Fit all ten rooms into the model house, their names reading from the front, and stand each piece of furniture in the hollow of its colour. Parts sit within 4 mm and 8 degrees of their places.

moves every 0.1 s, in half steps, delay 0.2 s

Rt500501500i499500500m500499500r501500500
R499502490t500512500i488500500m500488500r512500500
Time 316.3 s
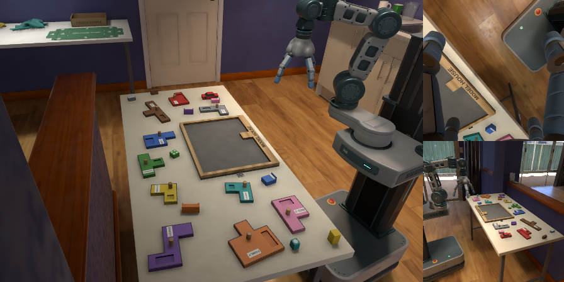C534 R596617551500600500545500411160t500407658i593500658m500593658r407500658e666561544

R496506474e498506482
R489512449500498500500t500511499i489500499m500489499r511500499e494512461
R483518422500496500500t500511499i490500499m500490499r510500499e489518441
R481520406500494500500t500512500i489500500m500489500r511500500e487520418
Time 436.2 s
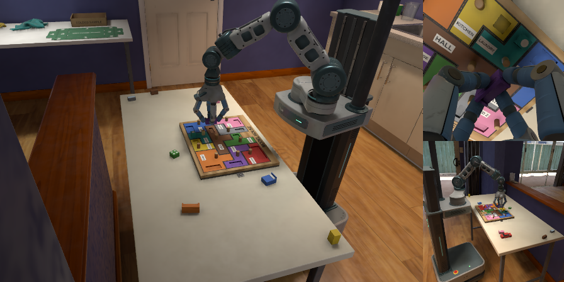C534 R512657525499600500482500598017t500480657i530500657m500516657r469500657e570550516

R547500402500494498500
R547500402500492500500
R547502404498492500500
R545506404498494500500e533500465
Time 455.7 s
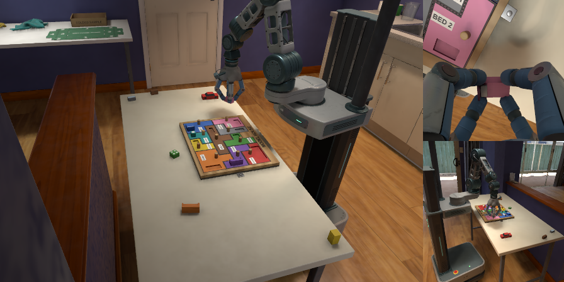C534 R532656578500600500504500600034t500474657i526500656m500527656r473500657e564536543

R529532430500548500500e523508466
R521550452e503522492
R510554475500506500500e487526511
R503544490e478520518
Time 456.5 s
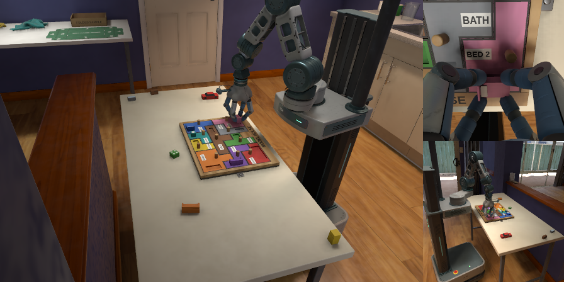C534 R540670558500600500548500587034t500474657i526500656m500527656r473500657e568542535

hold
R500502502498500498500
R500506502
R500508502
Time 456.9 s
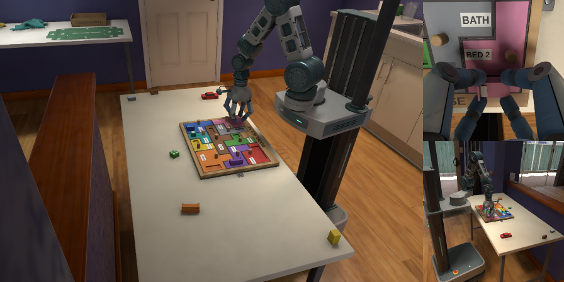C534 R540670558500600500548500588034t500474657i526500656m500527656r473500657e567542535

R500508502
R500508500
R500508500
R500506500
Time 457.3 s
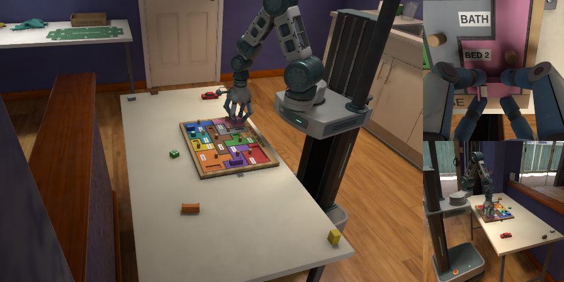C534 R540671558501600500548500588034t500474657i526500656m500527656r473500657e566543536

hold
hold
R500500500t500506498i491500497m500490496r510500496
R500498500t500502499i497500499m500497499r503500499
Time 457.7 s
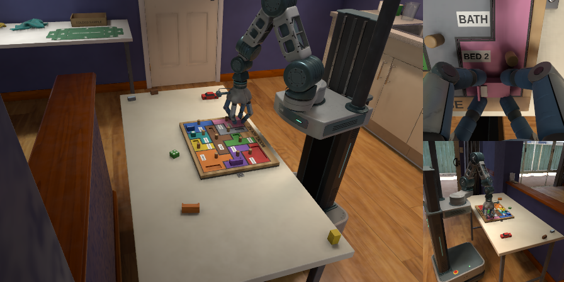C534 R540672558501600500548500588034t500474657i526500656m500527656r473500657e565543537

Rt500499500i501500500m500501500r499500500
R500496500t500497500i503500500m500503500r497500500
R500496500t500495500i505500500m500505500r495500500
R500492500t500490500i510500500m500510500r490500500
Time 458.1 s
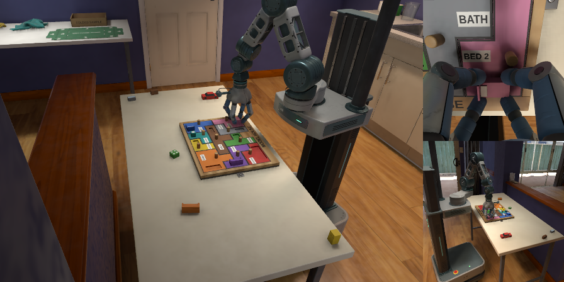C534 R540672558500600500548500588038t500472657i529500657m500529657r471500657e566543537

R500480500t500490500i510500500m500510500r490500500
R500464502t500494500i506500500m500506500r494500500
R495442514500490500500t500491500i509500500m500509500r491500500
R487430529500478500500
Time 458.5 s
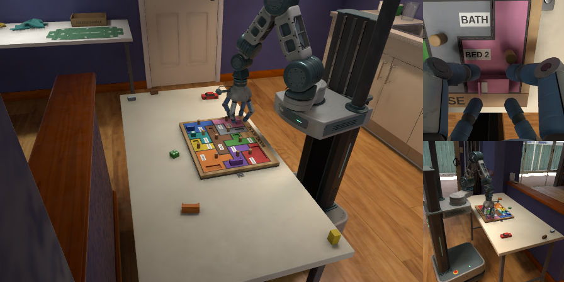C534 R540669558500600500548500588057t500462657i538500657m500538657r462500657e567542535

R482440541500458500500
R479462548500440500500
R477480552500432500500
R475488554500432500500
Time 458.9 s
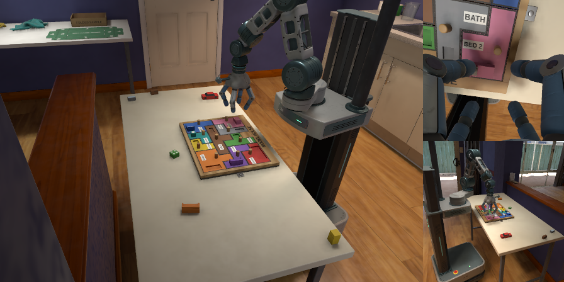C534 R537656566500600500522500598072t500454657i545500657m500545657r455500657e573538532

R475492554500432500500
R477496554500430500500
R477498554500430500500
R477500554500432500500
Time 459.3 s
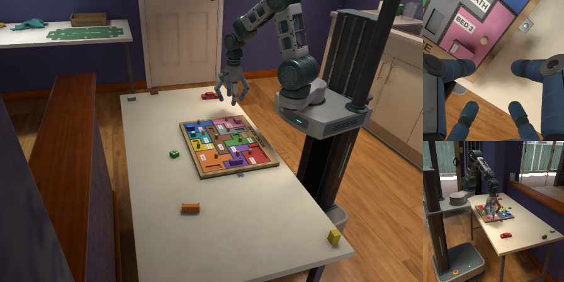C534 R532654577500600500471500596072t500454657i545500657m500545657r455500657e568539539

R475500554500432500500
R475500556500432500500e479522534
R477500554500430500500e479522534
R479500552502430500500
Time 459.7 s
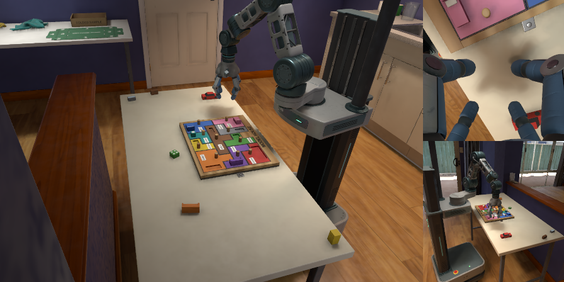C534 R527654587500600499433501574072t500454657i545500657m500545657r455500657e563541545

R477500554502432502500
R475500554500432502500
R475500554500432500500
R475500554502432500500
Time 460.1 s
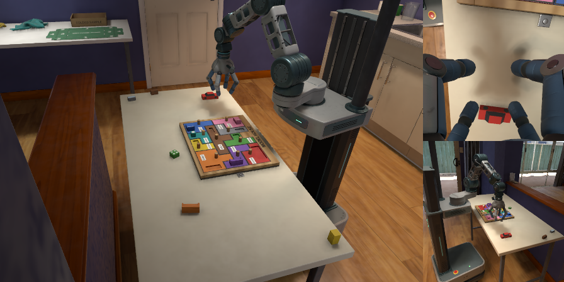C534 R522654600500600499404500526072t500454657i545500657m500545657r455500657e557546554

R477500554500430500500
R477500554500430500500
R477504554500432502500
R477506552502432502500
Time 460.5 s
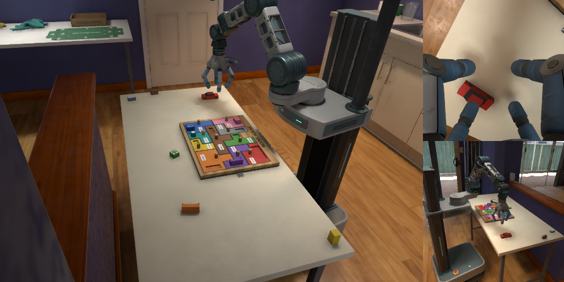C534 R517654612501600499403501476072t500454657i545500657m500545657r455500657e552550563

R477510552502432500500
R477516552500432500500
R477530552500436500500
R479540548502446502500e480540540
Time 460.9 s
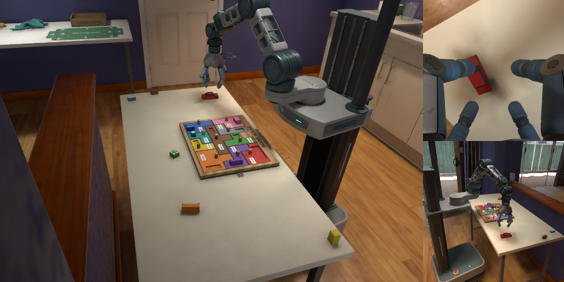C534 R511656623501600499427500432072t500454657i545500657m500545657r455500657e547555572

R487544531502466502500
R495538514
R498522504
hold
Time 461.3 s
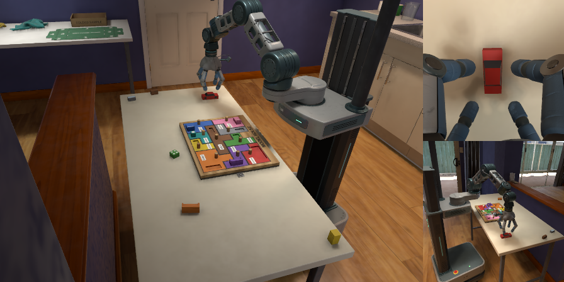C534 R508664630500600500448500415072t500454657i545500657m500545657r455500657e543562579

R500500500
hold
R500502500500500500500
R500510498
R500522498
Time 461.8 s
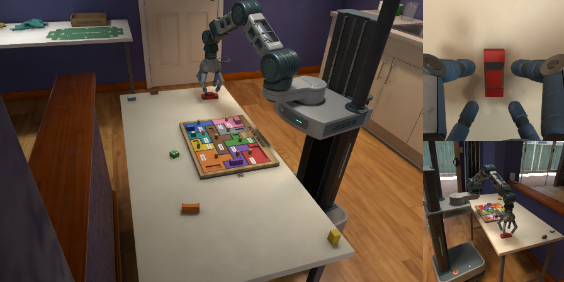C534 R508666630500600500447500415072t500454657i545500657m500545657r455500657e543562580

R500536500
R502544500t500504500i496500500m500496500r505500500
R502538500
R500528498t500504500m500496500
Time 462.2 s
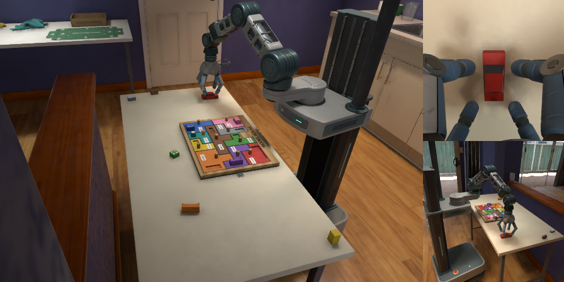C534 R508671630500600500447500415072t500454657i545500657m500545657r455500657e542566582

R498516498t500504500i496500500m500496500r505500500
Rm500496500
R500500500t500504500i496500500m500496500r504500500
Rt500504501i496500501m500496501r504500501
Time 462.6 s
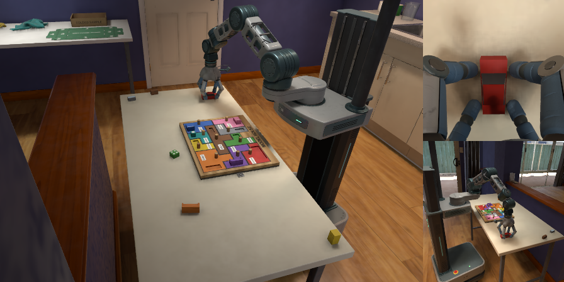C534 R508676630500600500447500415063t500459657i541500657m500541657r460500657e541568583

Rm500496501r504500501
Rt500504500i496500500m500496500r505500500
Rt500506500i498500500m500501500r501500500
Rt500503499i496500499m500496499r505500498
R500498500t500505498i490500497m500489496r511500496
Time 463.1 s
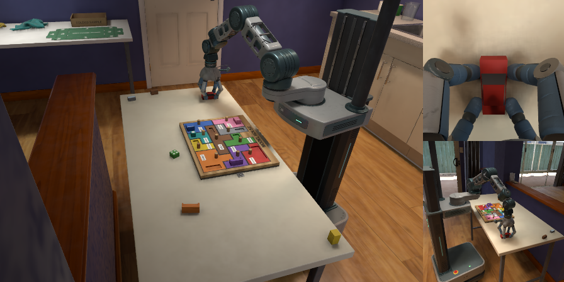C534 R508676630500600500447500415052t500465658i536500658m500537658r465500658e541568583

R500486500t500508496i484500494m500482494r517500494
R500466500t500509497i483500494m500482494
R503440492t500509497
R508424481i485500495
